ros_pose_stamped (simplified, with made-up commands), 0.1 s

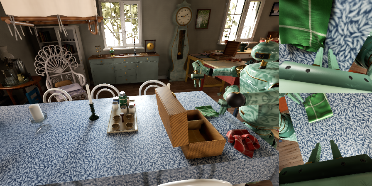R 507 -197 153, -7 42 -91, 98 18 0, 30. L 351 57 24, 15 3 -99, -95 -26 -15, 16. Base. Camera 857 1073 683, 16 -88 -44, -99 -17 -3
right_pose: {position: {x: 0.5075, y: -0.1970, z: 0.1533}, orientation: {x: -0.626, y: -0.749, z: -0.140, w: 0.165}}
right_gripper: {position: 0.0303}
left_pose: {position: {x: 0.3511, y: 0.0568, z: 0.0239}, orientation: {x: -0.791, y: 0.607, z: -0.049, w: 0.060}}
left_gripper: {position: 0.0158}
base: {forward: 0.0000, left: 0.0000, turn_left: 0.000}

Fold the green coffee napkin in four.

right_pose: {position: {x: 0.5075, y: -0.1968, z: 0.1533}, orientation: {x: -0.626, y: -0.749, z: -0.140, w: 0.166}}
left_pose: {position: {x: 0.3520, y: 0.0558, z: 0.0314}, orientation: {x: -0.799, y: 0.597, z: -0.045, w: 0.051}}
base: {forward: 0.0000, left: 0.0001, turn_left: 0.000}
